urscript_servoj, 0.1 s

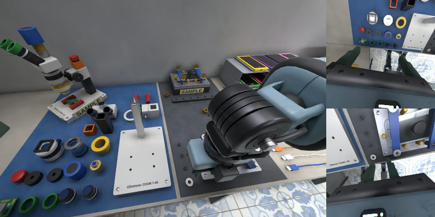R joints 134 35 -91 137 -80 87 -85, 329 -112 77, 0 0 -100, 11 -99 0, 33. L joints 159 67 -83 126 127 -113 68, 335 300 264, 1 1 -100, 0 -100 -1, 110. Torso joints 316. Base. Camera 224 -2 411, 71 -2 -71, -3 -100 0
servoj([2.3444, 0.6157, -1.5939, 2.3993, -1.3955, 1.5109, -1.4764]) # right
rq_move(179) # right
servoj([2.7804, 1.1608, -1.4480, 2.1928, 2.2127, -1.9655, 1.1793]) # left
rq_move(0) # left
set_torso([0.316])
set_base([0.000, 0.000, 0.0000])

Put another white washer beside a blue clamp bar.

servoj([2.3151, 0.5188, -1.6368, 2.3845, -1.4593, 1.4705, -1.3968]) # right
servoj([2.7792, 1.1596, -1.4492, 2.1946, 2.2121, -1.9630, 1.1813]) # left
set_torso([0.317])
set_base([0.000, 0.000, -0.0001])
